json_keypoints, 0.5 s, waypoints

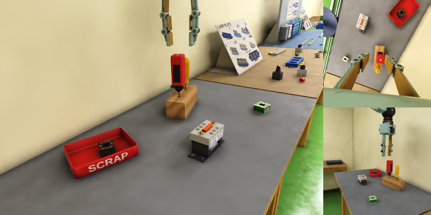R 1022 35 286, -1 0 -100, 96 28 -1, 64. Base. Camera 576 678 393, 59 -70 -41, -78 -63 -6
{"arm": {"points": [1022.9, 34.8, 405.7, 981.4, 23.5, 286.0, 1062.2, 46.6, 285.3]}, "base": [0.0, 0.0, 0.000]}

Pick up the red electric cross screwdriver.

{"arm": {"points": [1047.1, 17.0, 389.7, 1006.9, 3.7, 269.8, 1086.8, 29.6, 269.6]}, "base": [0.0, -0.6, 0.000]}
